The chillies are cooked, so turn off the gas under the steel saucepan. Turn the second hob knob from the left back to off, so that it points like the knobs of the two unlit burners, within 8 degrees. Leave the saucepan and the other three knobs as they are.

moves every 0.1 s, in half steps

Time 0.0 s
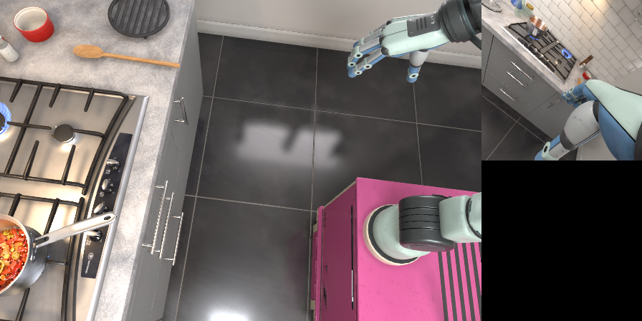C568 R565613337500600500401500511080t513490603i518589604m503590605r489590602l476588586e676609293

R502498499
hold
Ri501500500r500491501l500498501
Rm501500500r500464495l502480506
Ri502500500m502500500r502447473l505455497
Rr502457456l506449473
Rl503469461
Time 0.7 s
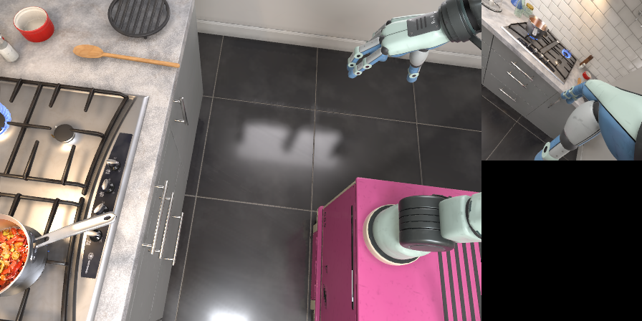C568 R565613337500600500401500511080t513490603i520589604m505590605r491536577l481542582e676609293

Rl502490471
Rl500500487
Rt500501500i500499500m500499500r500501496l501500495
R490504495t500509501i500488501m500491500
R470512490497502499500t500512501i500485501m500488500
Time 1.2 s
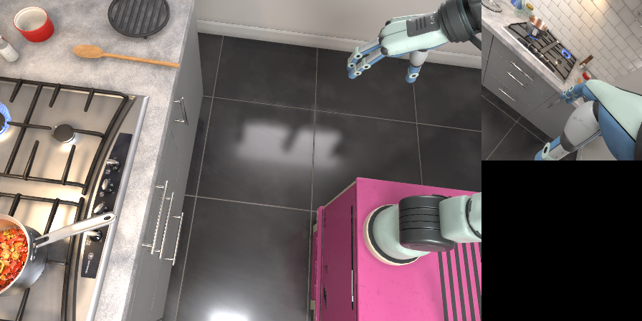C568 R564613337500600500401500511080t513492604i520585605m505587605r491534557l482533551e675609293

R449522485496506500500t500515501i500487500m500488500
R433530481496508500500t500513500i500489500m500488500r500500499
R418536478495508498500t500513500i500488500m500488500
R410538477493508498500t500513500i500489500m500488500
R405542477493510498500t500505500i500495500m500490500
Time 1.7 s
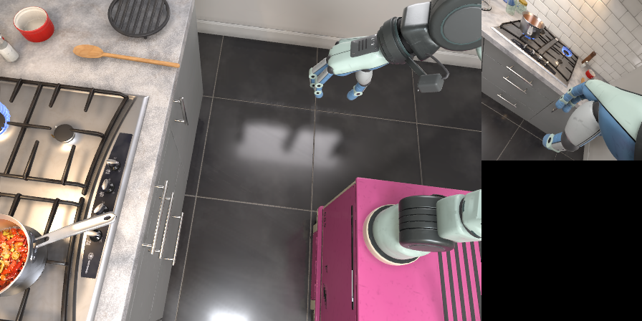C568 R544622332501600494402502517039t513513605i520564605m505567605r491534556l482533550e662605294

R407542476493510498500t500503500i500497500m500495500
R404542475493510498500t500499500i500499500m500499500
R406540474493510498500t500510498i500494499m500496499r500500499l500500499
R407542476493510498500t500503500i500499500m500498500r500501500l500501500
R407542476491508499500t500509499i500496500m500495499r500500499l500500499
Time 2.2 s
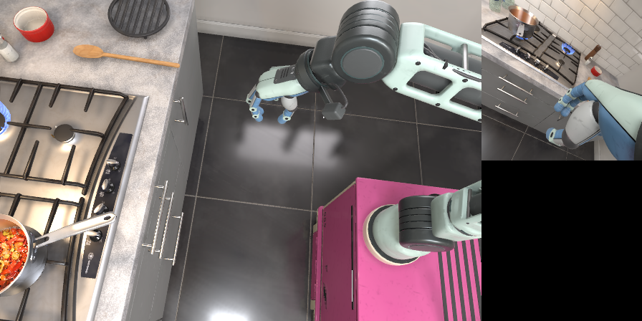C568 R518634326503599487404506526025t513521604i520558605m505560605r492534555l482533550e641603297

R404542475491508499500t500497500i500502500m500501500r500500501l500500501
R406542474493510498500t500497500
R406542474494510500500
R407542476494510500500
R407542476493510498500r500500499
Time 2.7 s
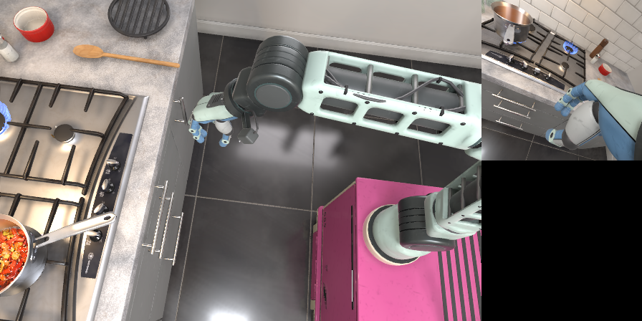C568 R491647319503598479407510534029t513519604i520560605m505560605r492534556l482533550e617605299

R407542476493508498500
R407542476493508498500
R407544476493510498500
R407544476493510498500
R409542475492510501500
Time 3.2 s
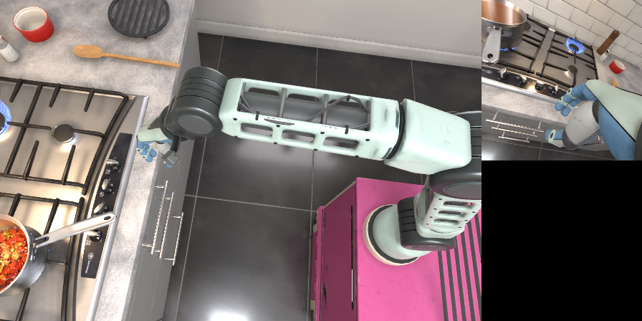C568 R465659313504596472410515541029t513518604i520560605m505560605r492534555l482533550e591613300

R406546474491510499500
R410542477493510498500
R414542478493508498500
R426538480494508500500
R440532483496506500500
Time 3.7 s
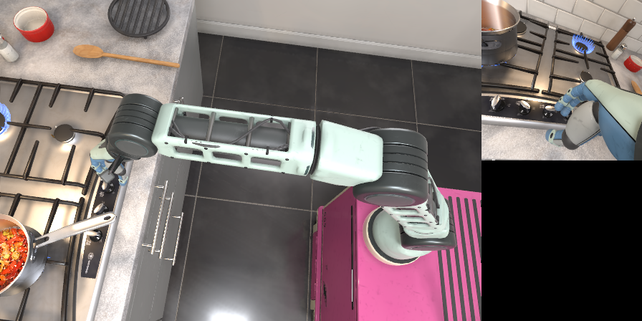C568 R440672307502594465414520548029t513518604i520560605m505560605r492534555l482533550e567627299

R456522487498504501500
R476512494498504501500
R490504497498502501500
hold
hold
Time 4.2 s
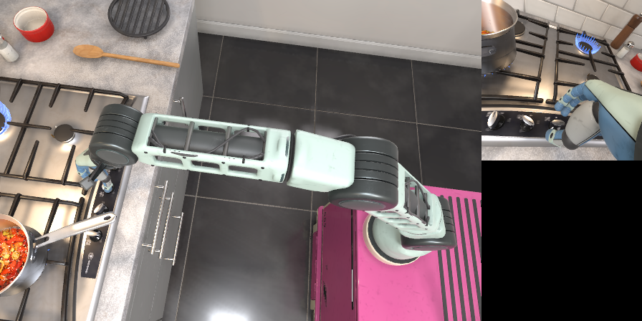C568 R433675305502593463416521549029t513518604i520560605m505560605r492534555l482533550e560632299

hold
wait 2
R504494500
hold
hold
R501498497
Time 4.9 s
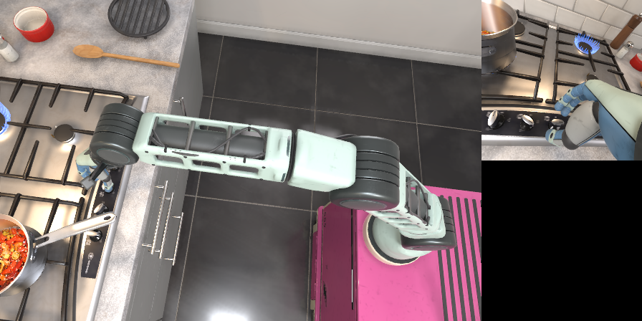C568 R434675305502593463416521549029t513518604i520560605m505560605r492534555l482533550e561632299

R499504486
R495510472500502500500
R493516464
R493520464500502500500
R495526470
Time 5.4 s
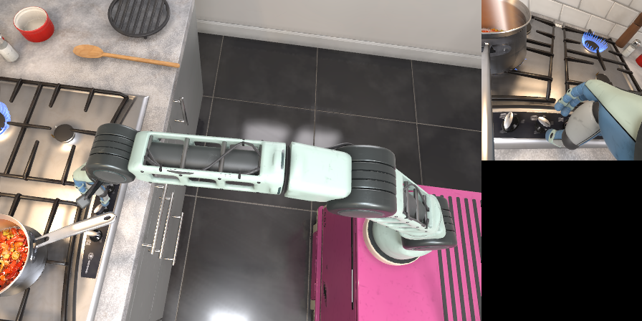C568 R432680297501593463416521550029t513518604i520560605m505560605r492534555l482533550e559633296

R497528475
R498528484
R498524490
R500516496
R503512497
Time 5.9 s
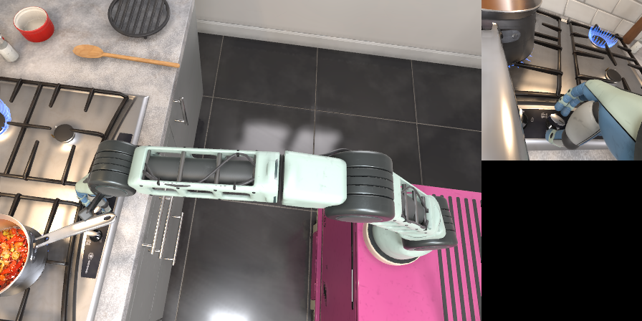C568 R431687294501593463416521550029t513518604i520560605m505560605r492534555l482533550e558634293

R502504499
R502498499
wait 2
Rt500503500i500497500m500497500
Rt500504500i500496500m500496500
Rm500496500
Rt500503500i500496500m500496500
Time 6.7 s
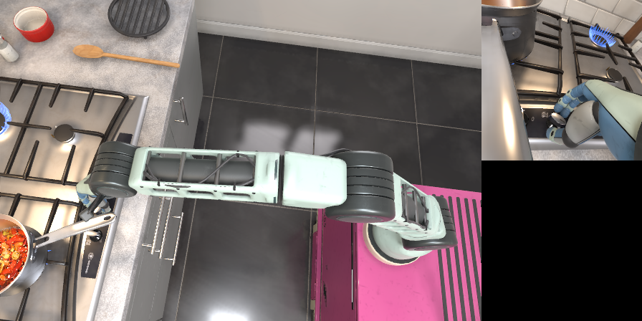C568 R431687294501593463416521550022t513522604i520557605m505557605r492534555l482533550e558634293

Rt500503500i500496500m500496500
Rt500503500i500496500m500496500
Rt500503500i500496500m500496500
Rt500503500i500496500m500496500
Rt500503500i500496500m500501500
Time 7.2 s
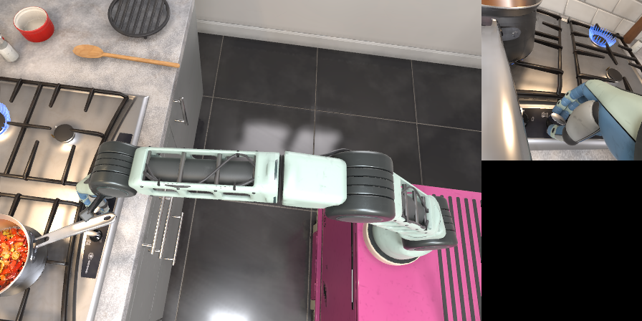C568 R431687294501593463416521550013t513526604i520552605m505552605r492534555l482533550e558634293

Rt500503500i500501500m500501500
Rt500503500
Rt500503500
Rt500504500
hold
Rt499504500
Rt500504498i499497499m500497499l500500499
Rt501511495i499494498m500494497r500500498l500500498
Rt502516493i499491497m500491496l501500498
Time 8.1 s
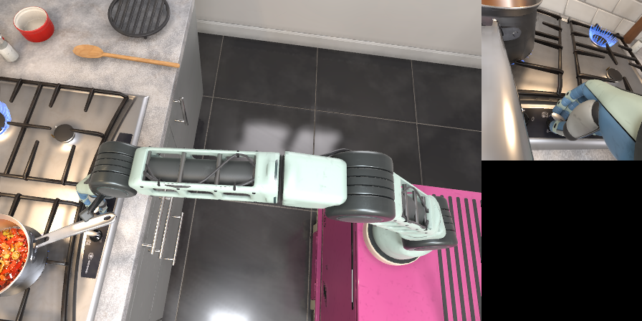C568 R431687294501593463416521550007t513532604i520552605m505552605r492534555l482533550e558634293

Rr500500497l501500498
R500496500500492500500i499493498l501500498
R500496500500482500500r500500498
R500496500500472500500r500500498l500500498
R499496498502468499500r500500498
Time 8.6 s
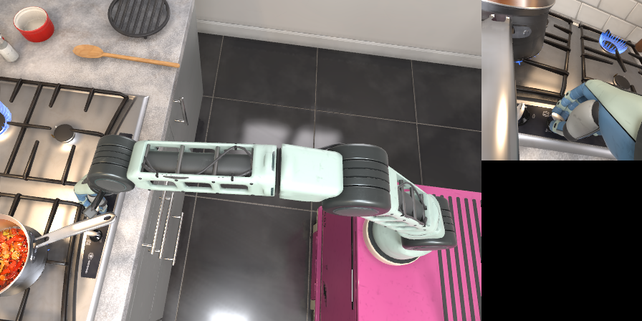C568 R431687294507593464409521537006t513532604i520550605m506551604r492533551l482533546e557635297

R499498498502466499500
R499498498502464499500r500500498l500501498
R499498498502466499500
R500498496504466499500
R500498496504466500500m499494498r500501499l500501499
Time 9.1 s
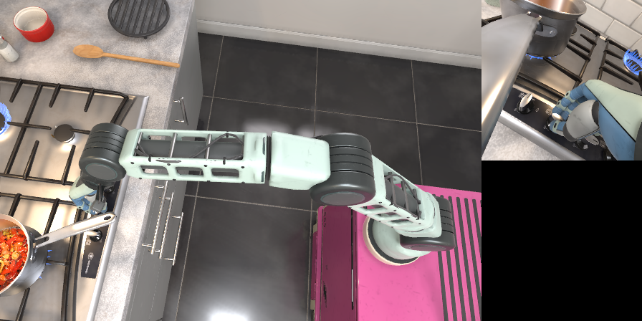C568 R431687294518594472402521507006t513532604i520550605m506551604r492533549l482534544e553639303

R500498496504464500500
R500498496506464500500
R500498496506464500500
R500498496506466500500r500501499l500500499
R500498494509466501500
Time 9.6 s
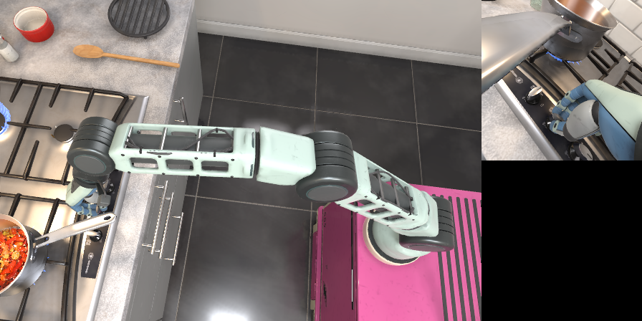C568 R430687294525596485405521476006t513531604i520550605m505550605r492535548l482535543e548646307

R500498494509466501500
R502498493508464503500
R502498495508464503500t502517493r499501499
R502498495510466503500
R502498493510466505500
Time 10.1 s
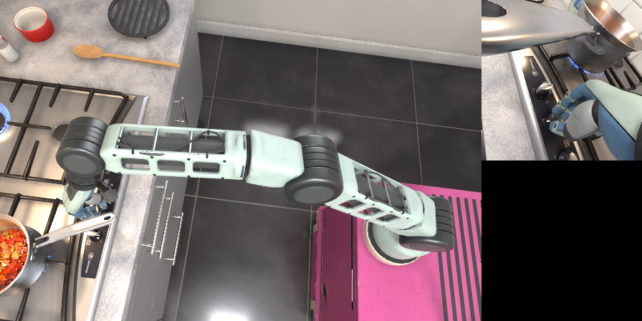C568 R431687294524597501417521448006t513531604i520550605m505549604r491536547l481535543e543652307

R502498493509466507500
R502498493509466507500
R504498494509466507500i499495498m500497498
R504498494510466509500
R504498494510466509500
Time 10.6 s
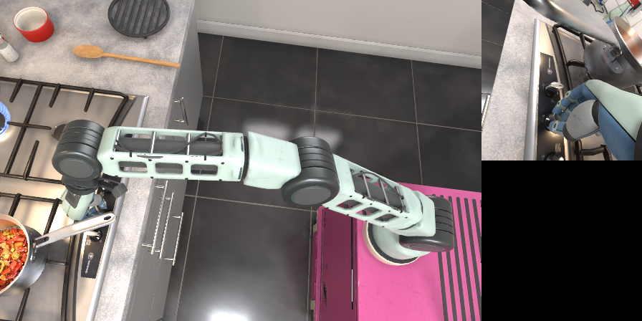C568 R431687294513598516436521426006t513530604i519550604m505549604r491536547l481535543e542654307

R504498494508466510500
R504498494509466512500
R504498494507466512500m500499500
R504500494508466514500
R505500496508466514500
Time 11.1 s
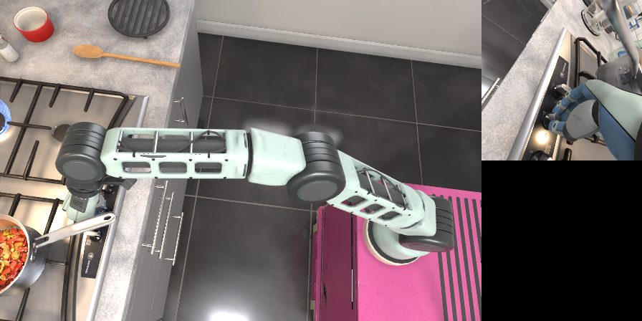C568 R431687294495597525461521410006t514530604i519550604m505548604r491536547l481535543e544651309

R507500495506466515500
R505500496504466516500
R505500496504468516500t500518493
R505500496504468516500
R505502496503466518500t499518493m500496498
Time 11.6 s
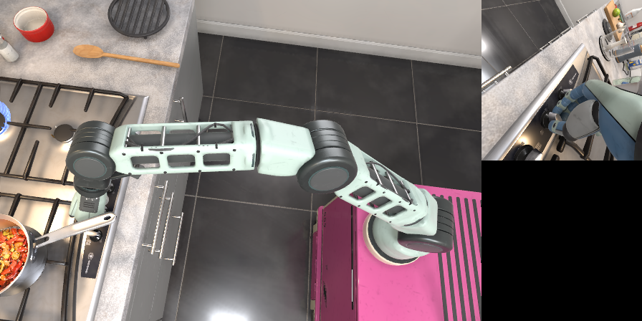C568 R431687294473593523487520403006t514530604i519550604m505548604r491536547l481535543e548647313

R505502496503466518500
R506502498500468517500
R505502496499474515500
R503502497501478513500m500499499
hold
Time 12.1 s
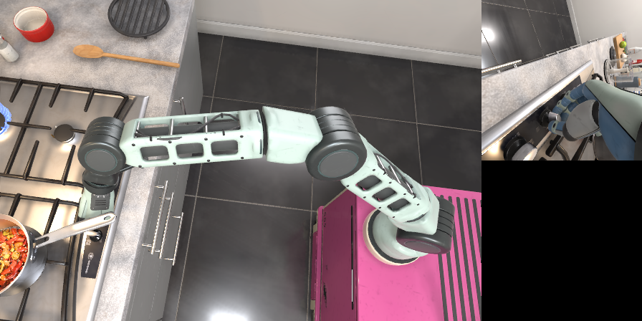C568 R431687294455588515509521403006t514530604i519550604m505547603r491536547l481535543e551644318

R502500495499496503500
hold
Rt498519492
hold
Rt498514495i500496499
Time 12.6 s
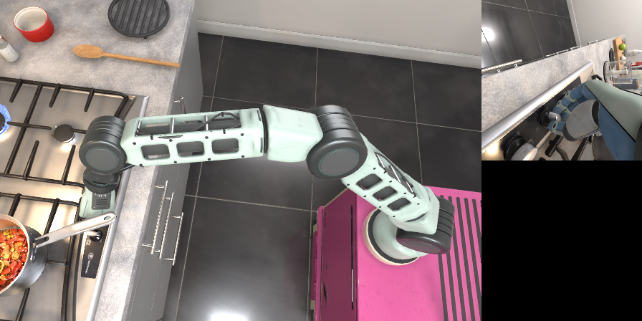C568 R431687294454588514509520403006t514530604i519550604m505547603r491536547l481535543e552644319

Rt500505499i500499500m500499500
Rt500499500i500501500m500501500
R500498496t500498500i500502500m500502500
R501496497t500498499i500504500m500504500
R502494499t500497499i500505500m500505500
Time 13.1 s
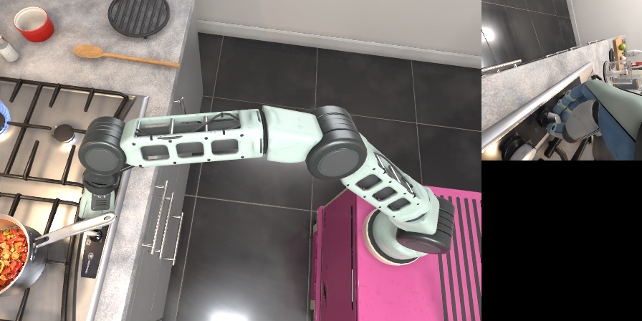C568 R431687294454588514509520403013t514526604i520553604m505550603r491536547l481535543e552644319

R502490499t499491499i500508500m500509501r500499503l500499503
R503486501t498491500i500505501m500508502
R506482504t499494501i500503501m500506502r500499506l501499505
R511474511m500503501r500499503l501500503
R515468518l500500502
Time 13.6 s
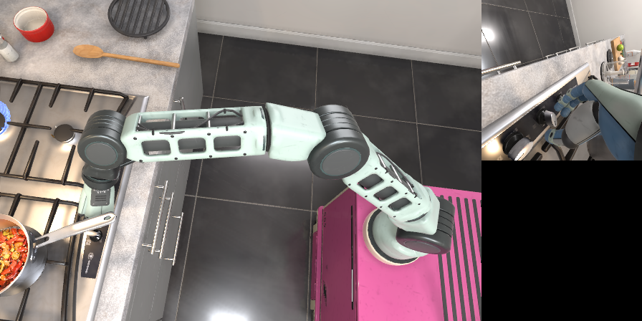C568 R433682296454588514509520403029t513518605i520560605m505559605r491534552l482534548e552643319

R525466527t500501500m500501500r500500502l500500501
R537470535l500500501
R552468540i500501500
R565468539r500500502l501500501
R577466537
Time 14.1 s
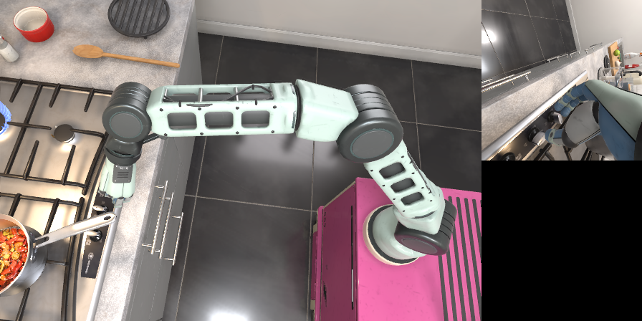C568 R446674305454588514509520403029t513518605i520560605m505560605r491534555l482533549e564634324

R582468534
R582470528l500499501
R578472523
R569474516
R556480512
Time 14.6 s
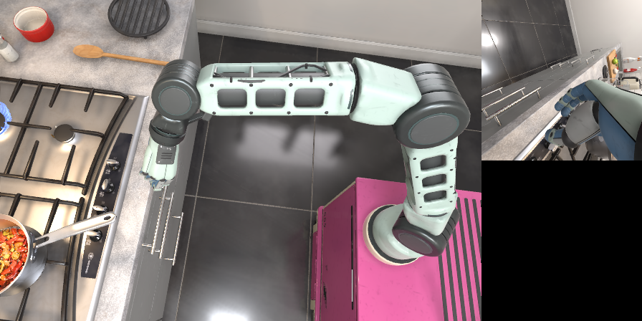C568 R466667312454588514509521403029t513518605i520561605m505560605r491534555l482533550e585620326

R534488506
R513496499
hold
R502496499
R499498498
R484502493499504498500
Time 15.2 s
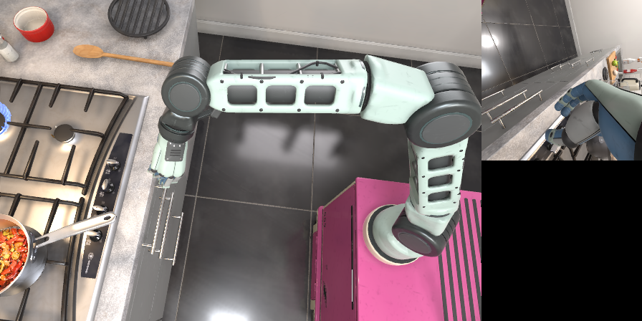C568 R468666312454588514509520403029t513518605i520561605m505560605r491534555l482533550e589618326

R469506486499508496500
R456510481498512494500
R446514478497514493500
R436518473496516491500
R430520469495518491500
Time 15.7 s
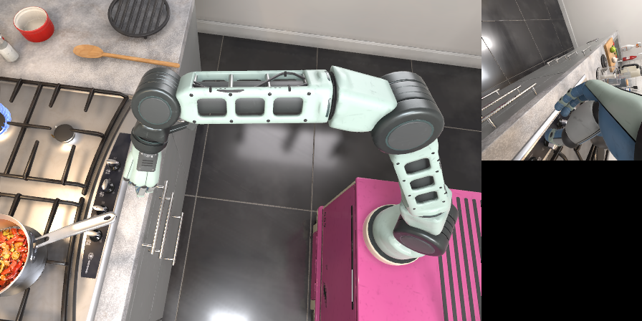C568 R455670308462591517499518402029t513518605i520561605m505560605r491534555l482533550e575626325

R428522464495520493500
R429524461497520493500
R433524460496518491500
R442526461497514493500
R455530466499508496500
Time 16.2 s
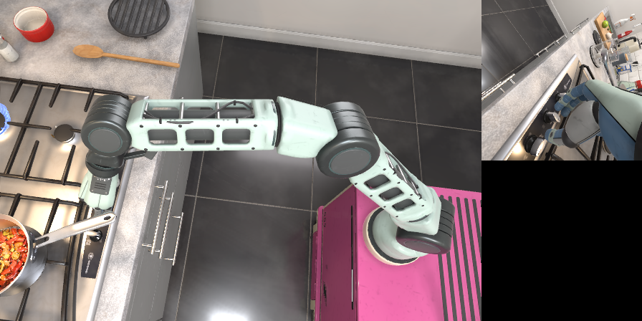C568 R437678298473595518484514402029t513518605i520561605m505560605r491534555l482533550e554641318

R467530470
R480530482
R492528490
R498522494
R501512497
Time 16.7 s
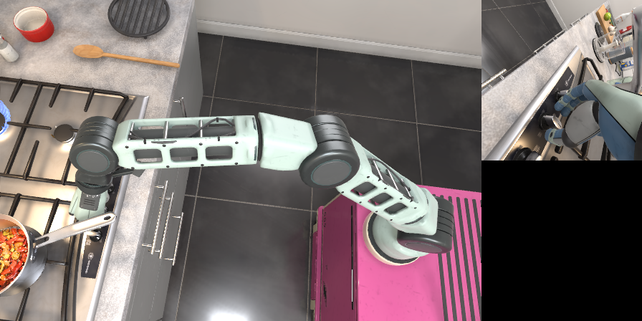C568 R431686293474595518483514403029t513518605i520561605m505560605r491534555l482533550e549646315

R502504499
R502500499
hold
hold
R503496501t499505500i500495500m500496500
R501498504t499506500
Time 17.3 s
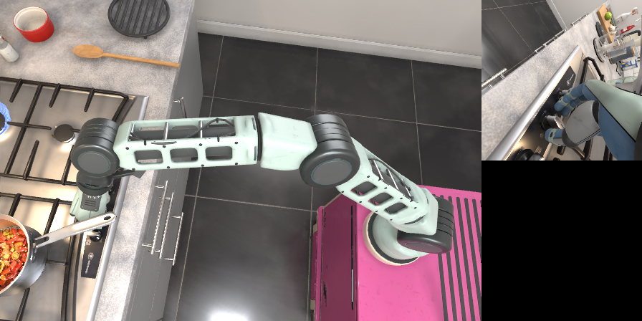C568 R431687293474595518483514402027t513519605i520560605m505559605r491534555l482532550e549646315

R501498504t500506500i500494500m500496500
Rt500505500i500494500m500496500
Rt500505500i500494500m500496500
Rt500505500i500494500m500496500
Rt500506500i500494500m500495501
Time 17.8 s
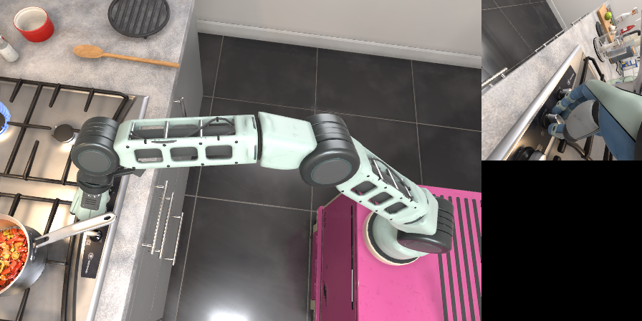C568 R431687294474595518483514402011t513528605i520551606m505552605r491534555l482532550e549646316

Rt500506499i500499499m500496500
R502498499501498502500t500501499m500495500
R502498499501496502500m500494499
R502496499500488500500t500507498i499495499m500498499
R503498501500480500500t501515495i499492498m500496497r500500498l501501498
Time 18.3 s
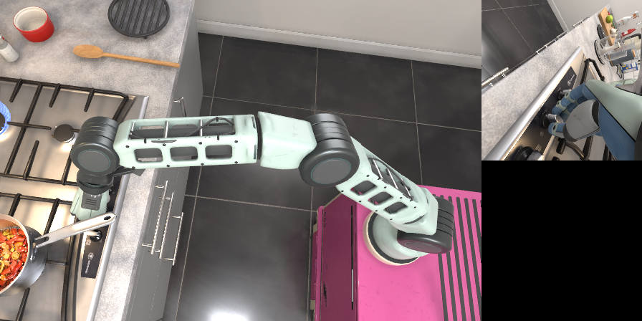C568 R431687294472595517487514402008t513528605i520550605m505548606r491534555l482532550e548647316

R503498501500474500500t501517495i499492498m500495497
R503498501499470498500t501515495r500500498
R502498499499472498500t501515495i498491497r500500498l500500498
R502498499500476500500t501516495m499494497r500500498
Rt501518494i498489497m499493497r500500498l500500498
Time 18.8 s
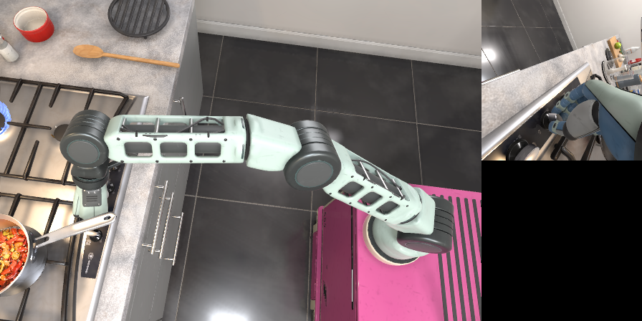C568 R431687294469595509512514402006t514530605i520550606m505548605r491534552l482533547e542655316

R504498499500496500500t500519492i498488496m500493496r500500498l501500498
Rt500519492r500500498
Rr500500498l500501498
Rt500515495i498491497m499495498l500500499
R502498499t500505498i499497499m499498499r500500501
R502496499t500499500i500501500m500501500l500500501
